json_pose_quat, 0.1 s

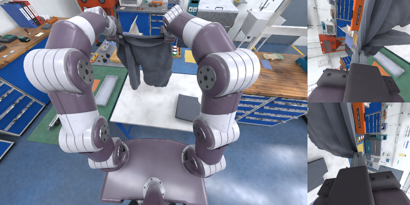R 634 -46 1422, 82 0 -57, 57 0 82, 3. L 631 228 1420, 82 1 -58, -58 0 -82, 6. Base. Camera 14 4 1693, 55 3 -84, 5 -100 0
{"right": {"position": [0.634, -0.046, 1.422], "rotation": [0.327, 0.627, 0.627, 0.325], "gripper": 0.003}, "left": {"position": [0.631, 0.228, 1.420], "rotation": [0.328, -0.628, 0.628, -0.322], "gripper": 0.006}, "base": [0.000, 0.000, 0.000]}

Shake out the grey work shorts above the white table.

{"right": {"position": [0.634, -0.047, 1.423], "rotation": [0.329, 0.627, 0.627, 0.325], "gripper": 0.001}, "left": {"position": [0.631, 0.228, 1.421], "rotation": [0.330, -0.627, 0.627, -0.323], "gripper": 0.004}}
